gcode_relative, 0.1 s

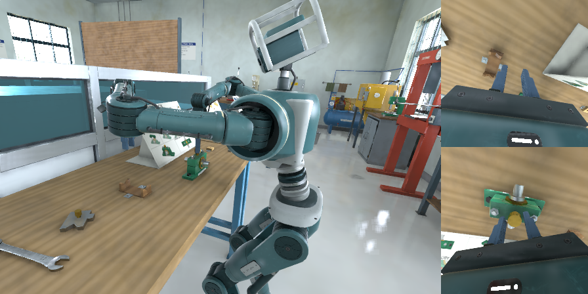R 356 4 113, 1 1 -100, -51 86 0, 37. L 531 223 152, -1 1 -100, 30 -96 -1, 30. Base. Camera -109 756 412, 41 -86 -31, -89 -44 6

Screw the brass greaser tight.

T1 G91 G1 X0.0 Y0.0 Z0.0 A0.0 B0.0 C1.8 S0.0
